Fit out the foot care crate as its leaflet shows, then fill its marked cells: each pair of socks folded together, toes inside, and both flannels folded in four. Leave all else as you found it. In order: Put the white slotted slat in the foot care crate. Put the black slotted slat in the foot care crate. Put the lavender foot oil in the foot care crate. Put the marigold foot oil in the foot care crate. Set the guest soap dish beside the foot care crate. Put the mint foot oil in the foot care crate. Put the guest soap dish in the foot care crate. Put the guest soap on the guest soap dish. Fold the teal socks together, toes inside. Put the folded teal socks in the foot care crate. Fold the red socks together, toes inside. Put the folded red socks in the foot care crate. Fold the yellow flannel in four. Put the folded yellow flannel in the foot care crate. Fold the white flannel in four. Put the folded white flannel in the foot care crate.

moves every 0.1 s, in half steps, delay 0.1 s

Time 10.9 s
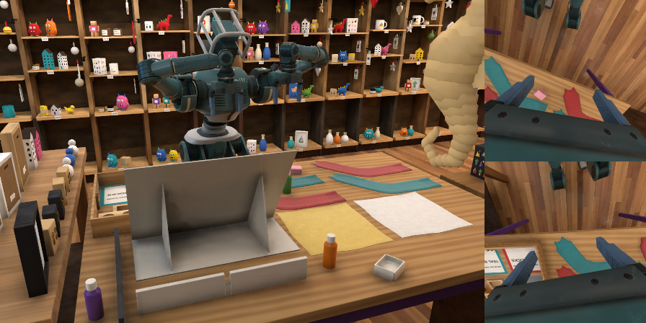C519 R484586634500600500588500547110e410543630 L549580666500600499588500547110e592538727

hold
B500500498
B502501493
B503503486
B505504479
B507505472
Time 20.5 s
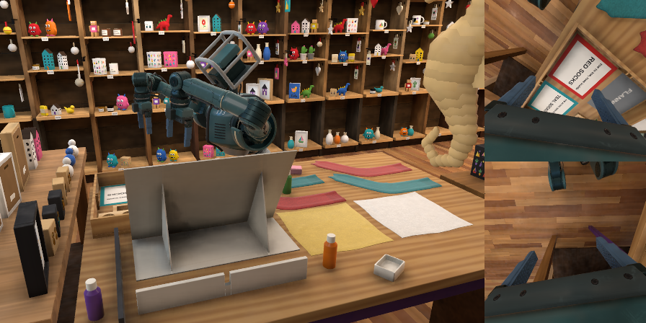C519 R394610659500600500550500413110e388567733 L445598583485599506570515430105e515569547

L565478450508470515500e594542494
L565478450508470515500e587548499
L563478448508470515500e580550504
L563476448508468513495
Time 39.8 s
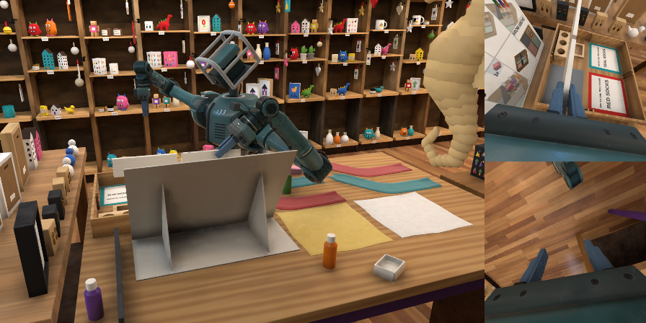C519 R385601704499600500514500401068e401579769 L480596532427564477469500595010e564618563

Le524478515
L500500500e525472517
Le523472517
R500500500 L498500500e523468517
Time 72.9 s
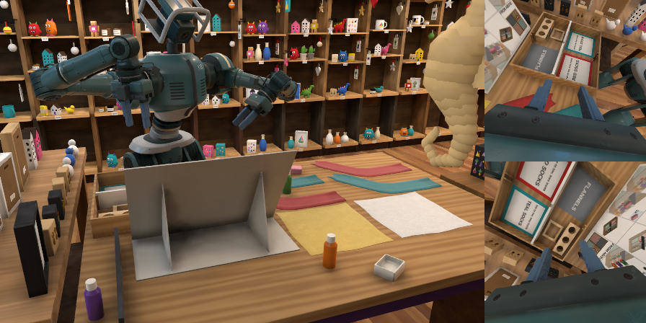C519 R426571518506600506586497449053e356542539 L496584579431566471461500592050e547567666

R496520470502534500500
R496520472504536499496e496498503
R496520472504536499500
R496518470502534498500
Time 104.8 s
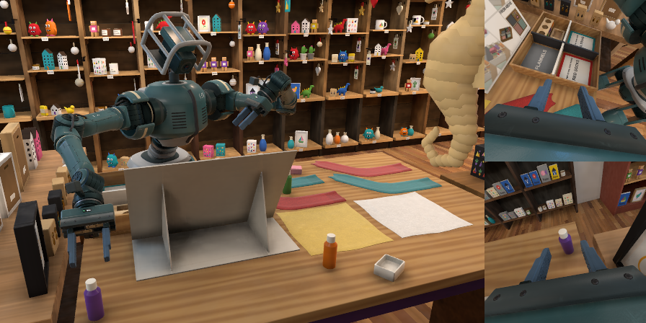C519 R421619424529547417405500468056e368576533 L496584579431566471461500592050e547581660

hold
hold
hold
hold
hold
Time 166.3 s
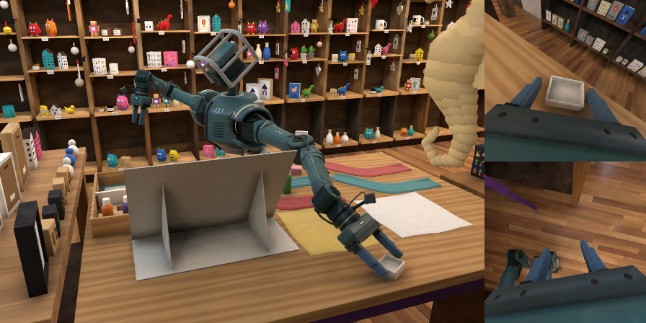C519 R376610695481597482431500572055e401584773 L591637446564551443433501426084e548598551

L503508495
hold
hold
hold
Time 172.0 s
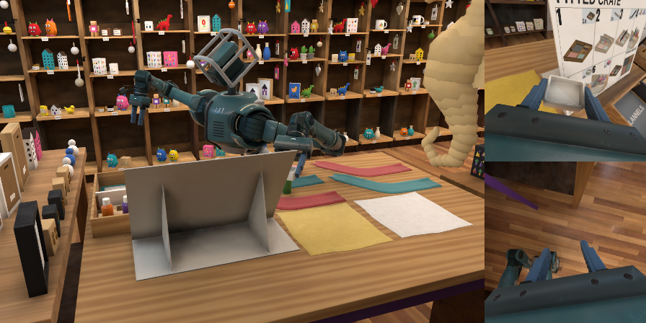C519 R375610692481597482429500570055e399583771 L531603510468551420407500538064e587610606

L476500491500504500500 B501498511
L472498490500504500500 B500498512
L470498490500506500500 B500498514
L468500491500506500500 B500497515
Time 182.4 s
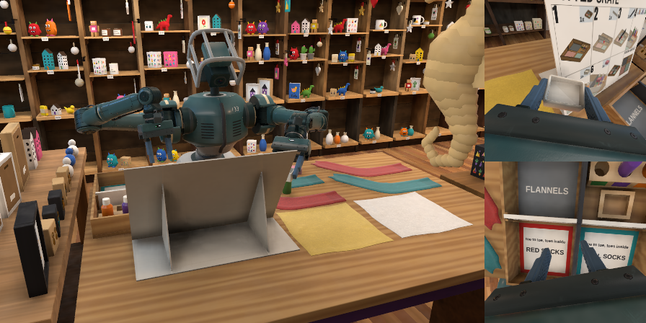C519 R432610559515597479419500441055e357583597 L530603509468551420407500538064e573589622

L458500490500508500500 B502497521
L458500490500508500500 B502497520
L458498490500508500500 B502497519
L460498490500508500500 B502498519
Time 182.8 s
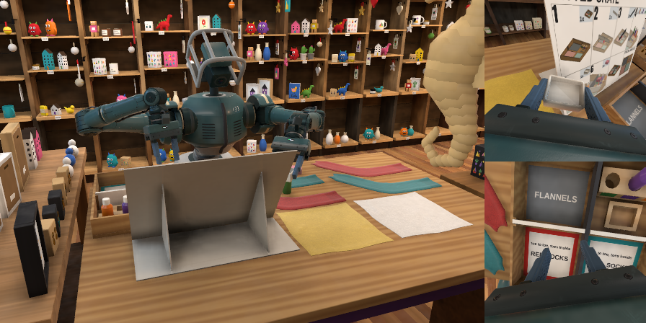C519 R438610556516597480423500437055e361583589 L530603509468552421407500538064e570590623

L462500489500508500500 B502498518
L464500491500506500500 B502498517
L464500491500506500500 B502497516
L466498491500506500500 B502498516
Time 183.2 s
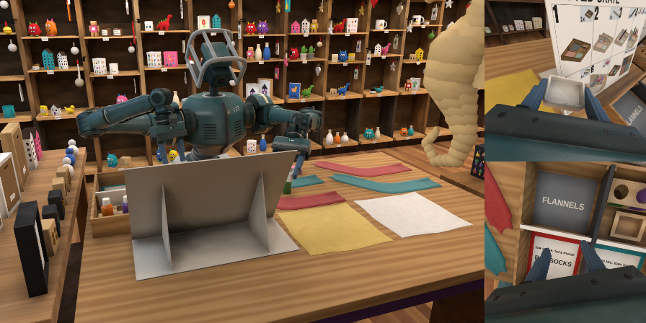C519 R444610554517597480426500433055e366583583 L530603509468552421407500538064e567590623

L469500493500506500500 B501498515
L471500494498506500500 B501498514
L471500494498506500500 B501498513
L474500492500504500500 B501498512
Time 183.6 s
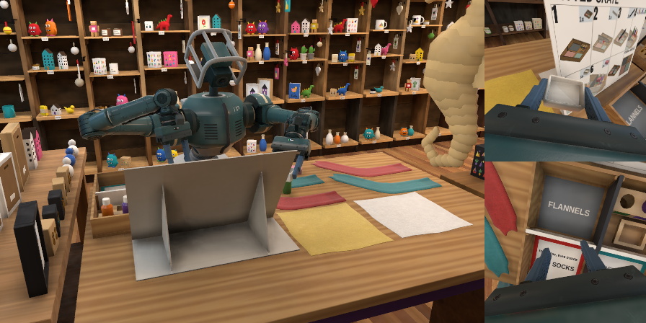C519 R449610552518597481429500429055e370583576 L530603509467551421408501538064e564590624

L477498493500504500500 B501499511
L477496495500504500500 B501499510
L483498496500504500500 B501499509
L483500496 B501499508
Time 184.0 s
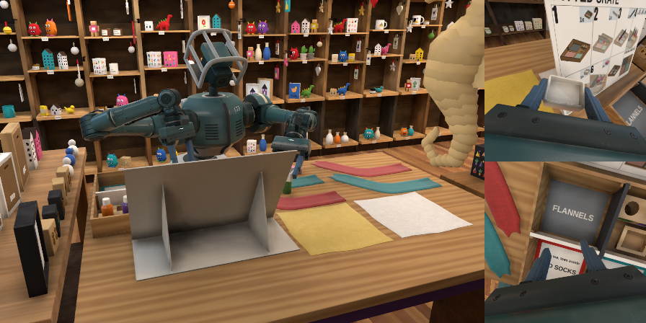C519 R453610551519597482432500427055e373583573 L530603509467551421408500538064e562590625

L483500496500502500500 B501499507
L487500496500502500500 B501499506
L490498498 B500499505
L491500497500502500500 B500499504
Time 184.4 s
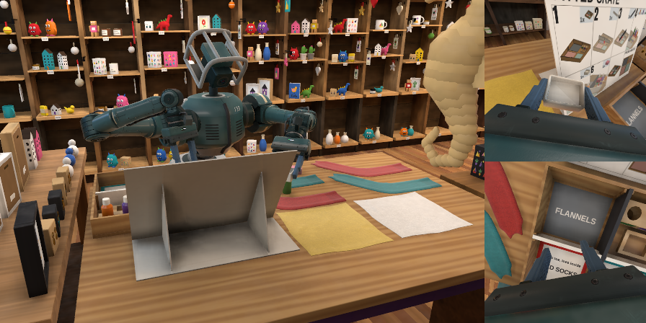C519 R455610550519597482433500426055e374583570 L530603509468552421407500538064e561590625

L494500499 B500500503
L496500499
hold
hold
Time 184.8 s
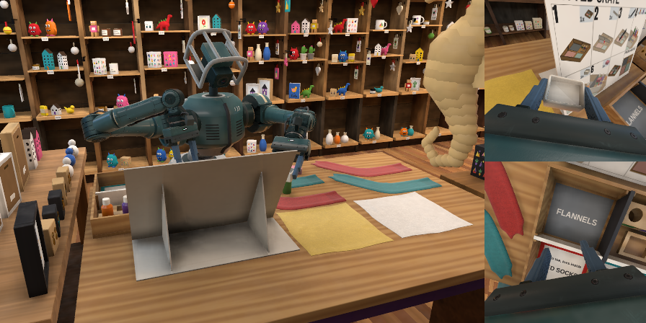C519 R455610550519597482433500425055e375583570 L530603509468552421407500538064e560590625

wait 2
R500498500 L500500500
R500494500e500494500 Le502498500
R500486500e500484500 L500502500e502494502
R500478500e500476500 Le504488501
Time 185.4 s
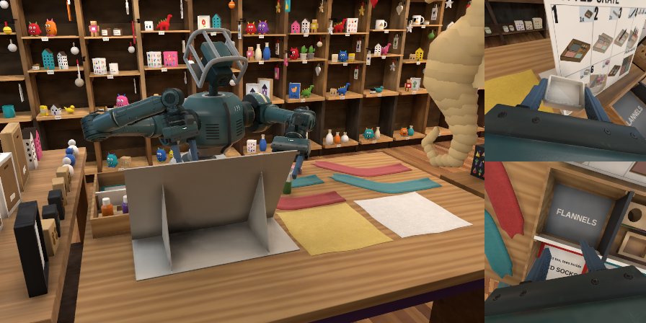C519 R455609550519597482433500425055e375582570 L530603509468551421407500538064e560590625

R500470500e500470500 Le507486503
R500464500e500464500 Le507484503
R500462500e500462500 Le505482503
R500462500e500462500 Le504482501
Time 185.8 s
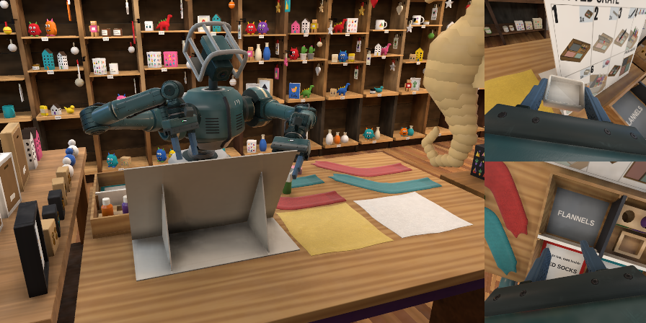C519 R455601550519597482433500425055e375574570 L530603509468551421407500538064e562586625

R500464500e500462500 Le502482502
R500466500e500466500 L500498500e502484502
R500472500e500472500 Le502486502
R500480500e500480500 Le502490502
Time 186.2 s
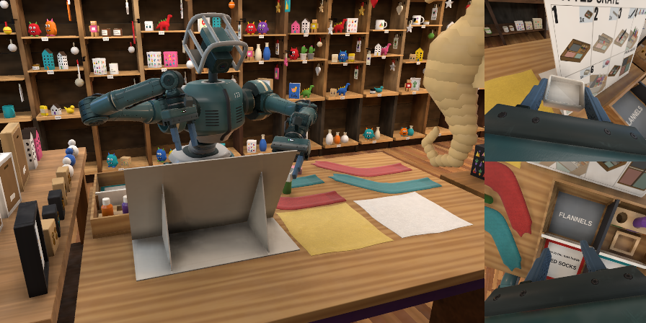C519 R455594550519597482433500425055e375567570 L530603509468552421407500538064e562583626

R500486500e500486500
hold
L500498500
hold
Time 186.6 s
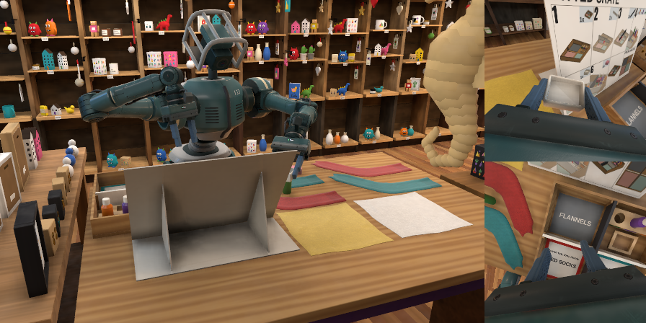C519 R455593550519597482433500425055e375565570 L530603509468552421407500538064e562582626

hold
hold
L485510508500486500500
L470522517500474500500
L463526522500468500500
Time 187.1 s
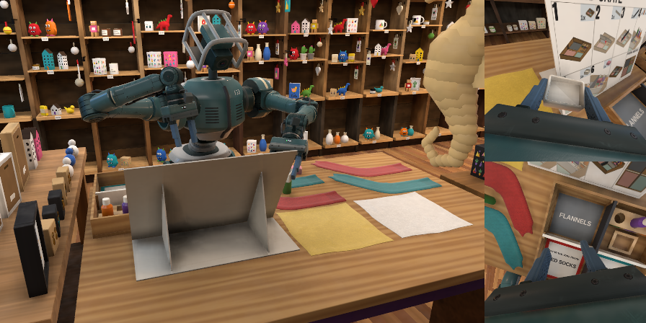C519 R455592550519597482433500425055e375565570 L528605510473552419405500532064e563581626

L467526521502468502500
L465528521502468502500
L467526521500468502500
L469526521500468500500
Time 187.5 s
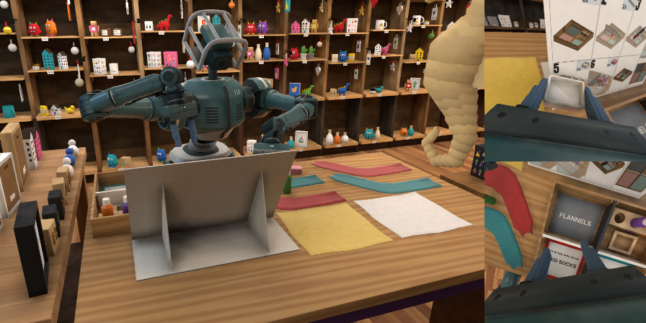C519 R455592550519597482433500425055e375565570 L520611515495552415400500506064e562579625

L469528521500468500500
L471530523498476500500
L473534524498486502500
L476538526500492502500
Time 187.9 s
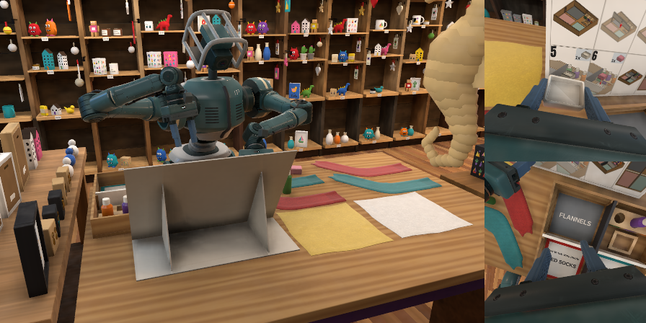C519 R455592550519597482433500425055e375565570 L514617520510551414401500489064e557583623

L476540526502494500500
L477538524500494498500
L479538521500494500500
L484536517500494500500
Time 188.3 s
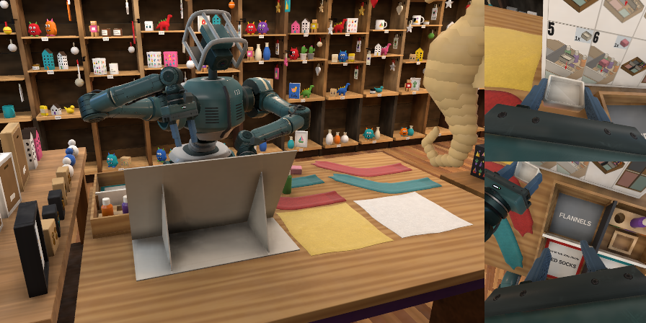C519 R455592550519597482433500425055e375565570 L509626525514551415401500484064e555589622

L488532512
L493528507
L498526502
L500524500e498506500
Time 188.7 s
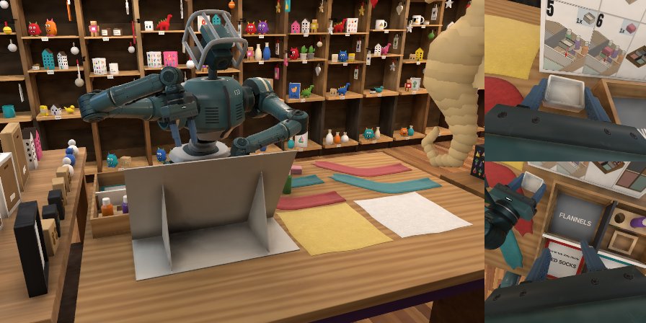C519 R455592550519597482433500425055e375565570 L507632526515551415401500483064e553593622

L500524500
L500514500
hold
L500500500
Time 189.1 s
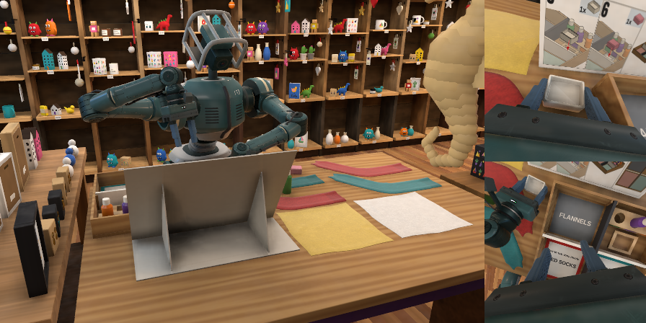C519 R455592550519597482433500425055e375565570 L507635526515551415401500483064e553594622

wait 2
L500502500
L500504500
L500506500
L500504500
L500504500
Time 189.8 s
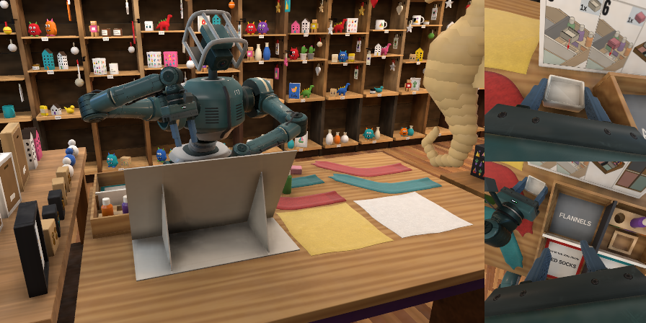C519 R455592550519597482433500425055e375565570 L507637526515551415401500483064e553594622

L500506500
L500506502
L500506502
L500504500
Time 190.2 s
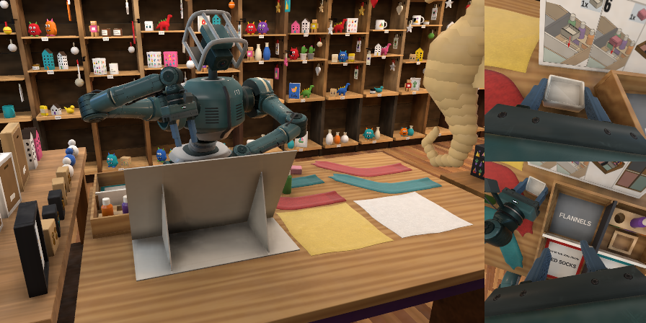C519 R455592550519597482433500425055e375565570 L507638526515551415401500483064e553595622

L500506500
L500506500
L500500500
hold
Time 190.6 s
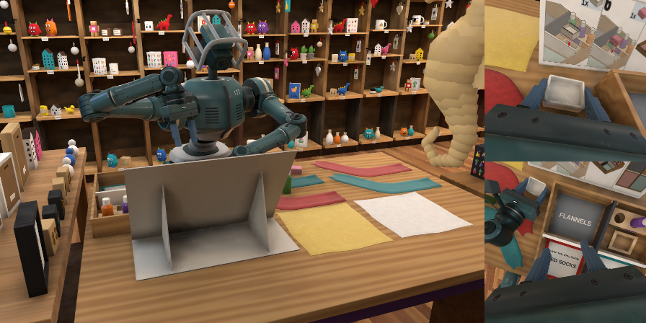C519 R455592550519597482433500425055e375565570 L507638526515551415401500483064e553595622

hold
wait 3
L500500500500500500516
hold
hold
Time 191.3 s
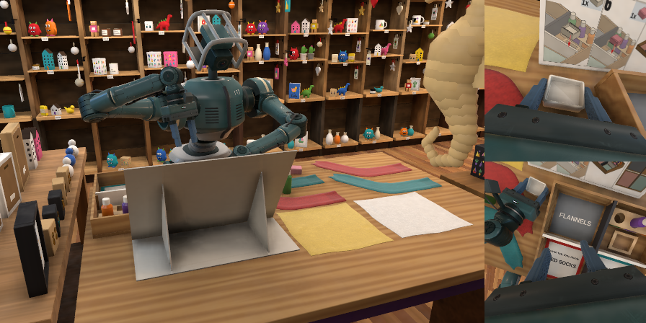C519 R455592550519597482433500425055e375565570 L507638526515551415401500483075e553595622

hold
L498498502
L497484509
L496468515
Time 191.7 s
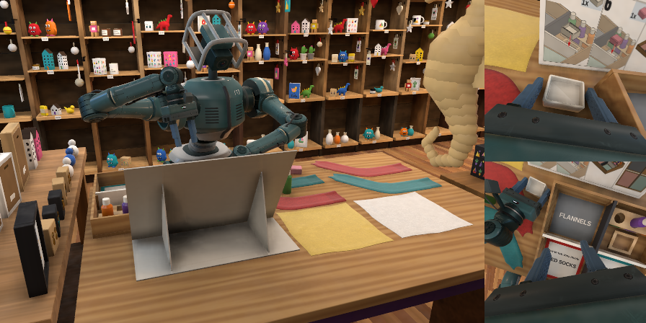C519 R455592550519597482433500425055e375565570 L507638527515551415401500483080e553595622

L496458517
L494456517
L494456517
L494458517
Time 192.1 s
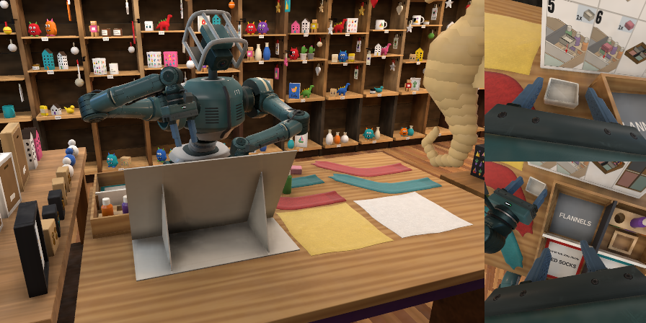C519 R455592550519597482433500425055e375565570 L506630530515551415401500483080e555592623

L498474512
L499490504
hold
hold
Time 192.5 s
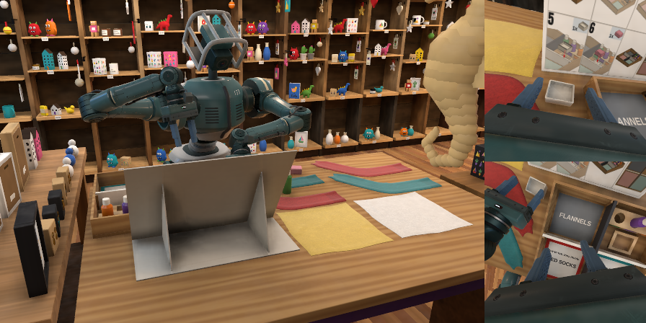C519 R455592550519597482433500425055e375565570 L505624532515551415401500483080e556589623

R502500500 L520472511508504501496
R506502501 L540444522518508501500e546444521
R508502501 L549428527521510503495
R506502501 L547430527521510503495
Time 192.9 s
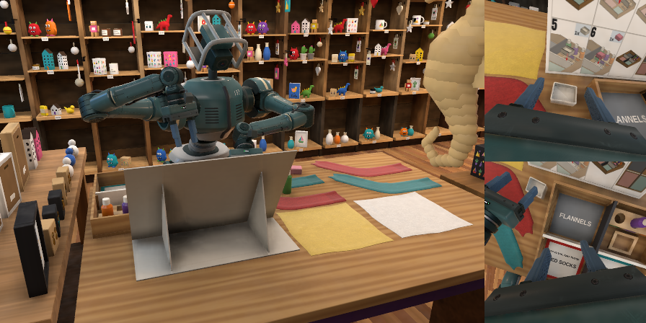C519 R456593550519597482433500425055e375565570 L509619534512556418401501485076e561583625

R506502499 L549434527523510503500
R506502501 L553440529523510503494
R508502501 L559454530520508501500
R508502501 L568470532518506501500
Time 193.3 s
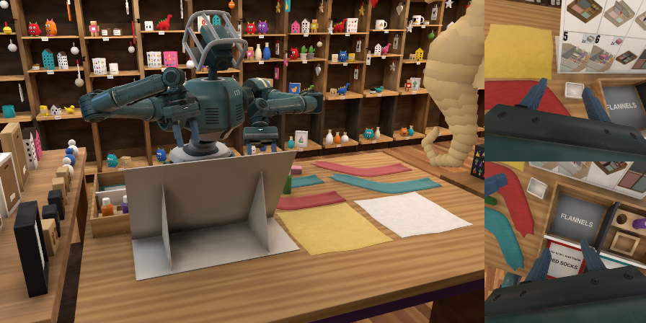C519 R457593550519597482433500426055e377565569 L521603541504570429400500494065e572571634

R506502499 L576486535518504499500
R506502499 L583496538518502499500
R506502499 L585498538516502500500
R508502501 L586500538516502500497
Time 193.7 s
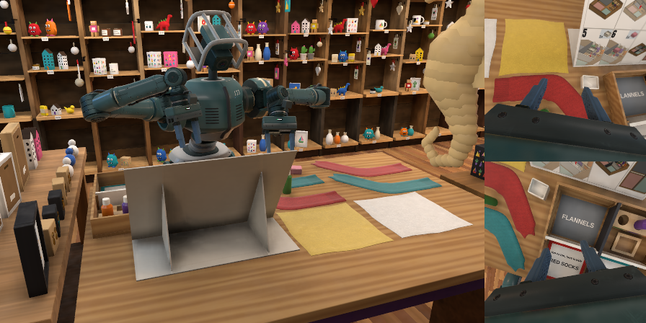C519 R459593550519597482433500425055e378565568 L537600549502579438400500496065e581570643

R519504503500498500500 L586500538518502499500
R531506505500494502500 L585500540518502499500e527488543
R552512508503486506500 L585498540516502500500e524490541
R569516514505478507500 L585498538516502500500
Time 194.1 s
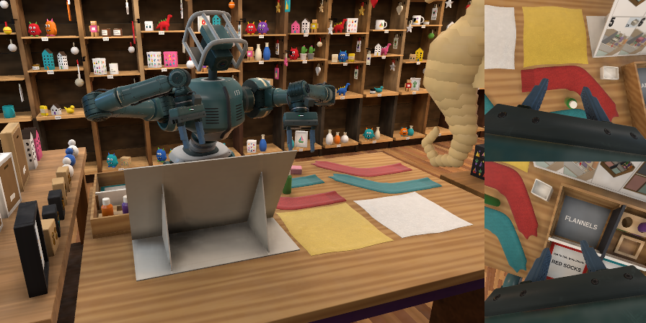C519 R463594551519597483435499424055e380563566 L553600557501585447400501498062e585569650

R581520516505476509500 L585500538518502501500
R585520516505474509500 L585500538518502499497
R586522518505474509500 L585498540518502499500
R586522518505474507500e592486478 L585498540516502500500
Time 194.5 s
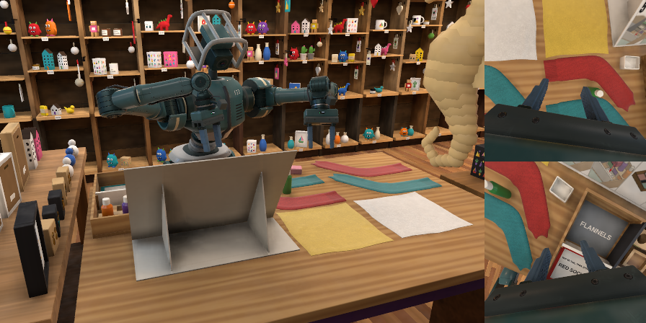C519 R481599554514599491451499413055e402559557 L573600566500591459400500500059e590569659

R586520518505474507500e593486484 L585498538516502500500
R583520516505476507500 L585498538518502499497
R577520515503478508500 L585498538518502499500
R569520512503482506500 L585498540516502500500
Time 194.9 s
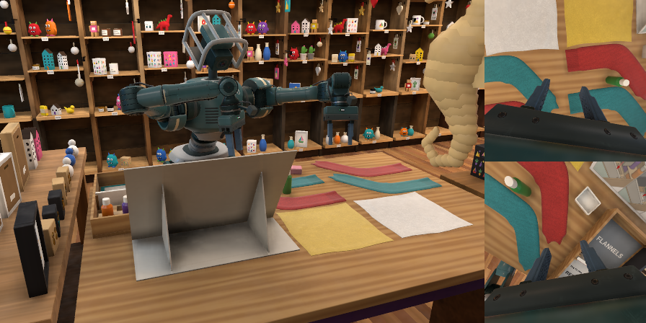C519 R498603558509600497467500405055e421557555 L591599575499596471400500502056e591568662

R560518511501486504500 L587498540516502498500
R556516508500490502500 L580498537516502498500
R554518508500490502500 L548498523512500498500
R554518508500490502500 L518498510
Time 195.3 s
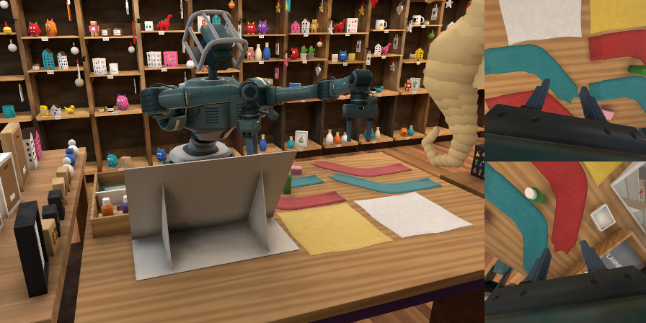C519 R511607560506600498477500403055e435558555 L608599583499598482400500503056e591566662

R552518508500490502500
R552518506500490502500
R553518506500488502500
R554516508500488502500
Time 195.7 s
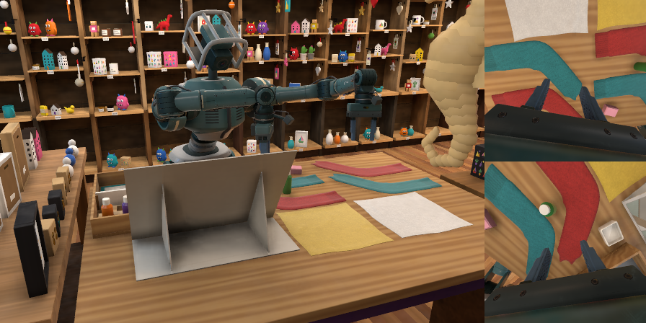C519 R522611562504600499485500401055e447560558 L608599583500599483400500503056e591566662

R552518508501490504500
R552518508501490504500
R554518508500490502500
R550516509500490502500
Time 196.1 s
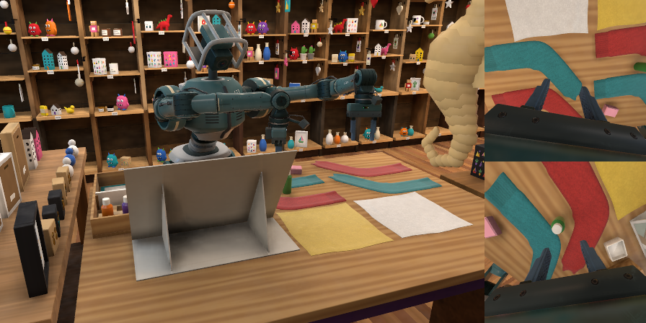C519 R532614563501600500492500400055e457562561 L608599583500599483400500503056e591566662

R531510505
hold
hold
hold
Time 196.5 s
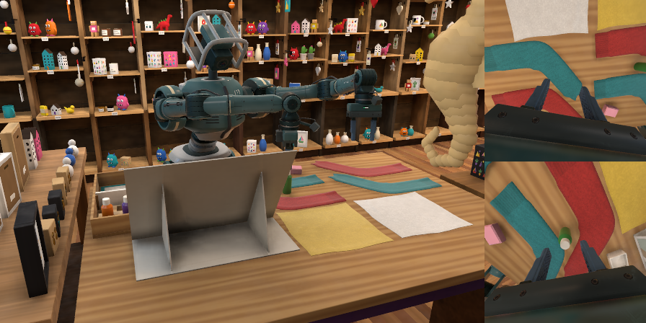C519 R539616564500600500496500400055e464564565 L608599583500599483400500503056e591566662

R500514500500500500497
R500530500500500500496
R500538500
R502536500
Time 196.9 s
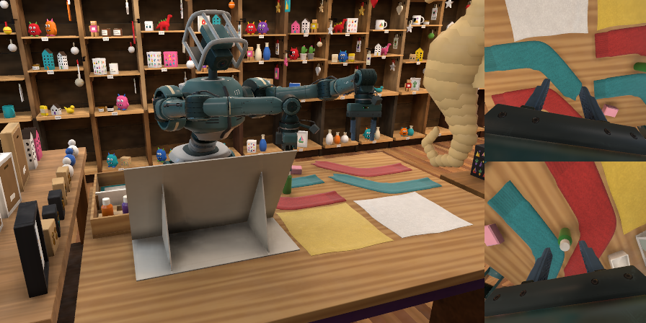C519 R539621564500600500496500400051e464566564 L608599583500599483400500503056e591566662

R500536500
R500538500500500500497
R500538500
R500534500
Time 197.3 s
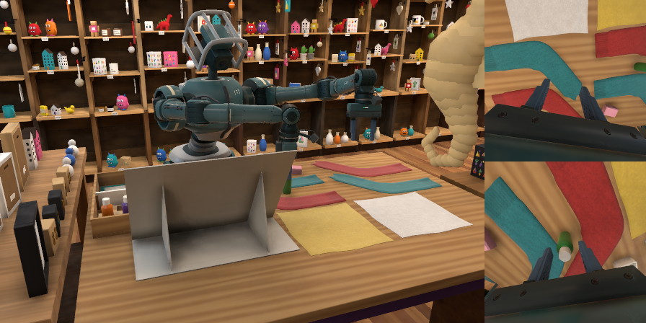C519 R539628564500600500496500400048e464570564 L608599583500599483400500503056e591566662

R500522502
hold
R500500500
hold
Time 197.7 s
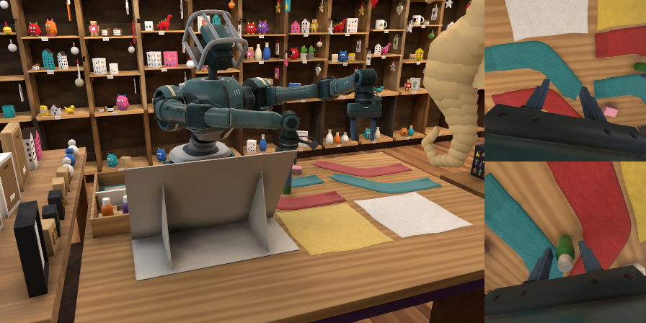C519 R539632565500600500496500400048e464571563 L608599583500599483400500503056e591566662

R500500500500500500495
R500500500
R500500500500500500495
R500500500500500500495
hold
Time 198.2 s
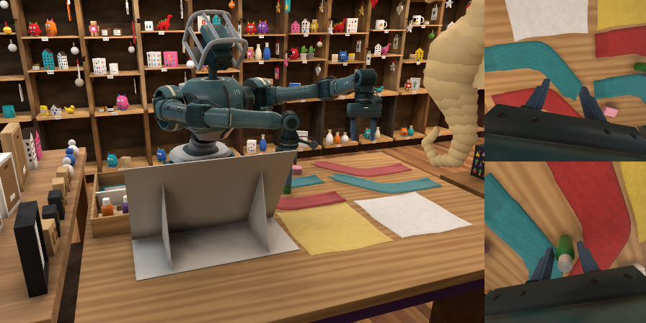C519 R539632565500600500496500400038e464571563 L608599583500599483400500503056e591566662

R500500500500500500495
hold
R500500500500500500495
hold
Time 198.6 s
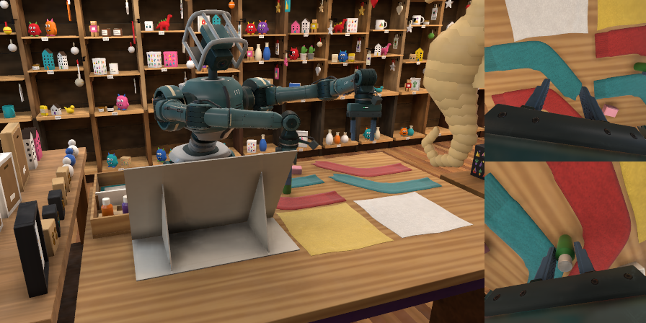C519 R539632565500600500496500400031e464571563 L608599583500599483400500503056e591566662

R500500500500500500495
hold
R500500500500500500495
R500500500500500500504
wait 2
R498480498
R496462499
R496452499
